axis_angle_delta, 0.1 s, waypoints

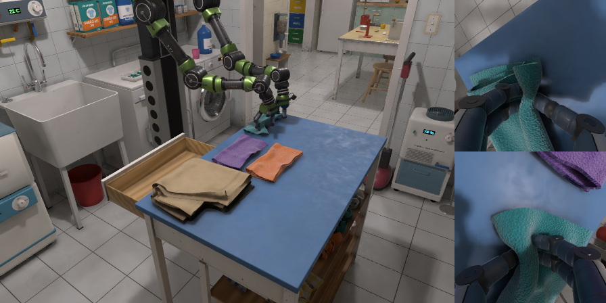R 623 -75 881, -25 -16 -96, -80 -53 29, 5, tips 0 -11 142, 12 10 144, -12 12 144. L 634 95 880, -26 17 -95, 81 -50 -31, 6, tips 0 10 141, 12 -13 145, -12 -14 145. Base. Camera 1364 -1400 1638, -51 70 -51, 82 57 -3

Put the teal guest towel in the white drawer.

right position: -0.1 -0.4 -0.2; rotation: -0.39 -0.92 -0.07 0.6; gripper: 0.0; thumb: 0.0 2.4 -1.3; index: 0.0 -1.7 -0.8; middle: 0.0 -2.0 -0.9
left position: -0.2 0.4 -0.2; rotation: 0.74 0.67 -0.04 0.3; gripper: 0.0; thumb: 0.0 -2.3 -1.2; index: 0.0 1.9 -0.9; middle: 0.0 2.0 -1.0
base: 0.0 0.0 0.0
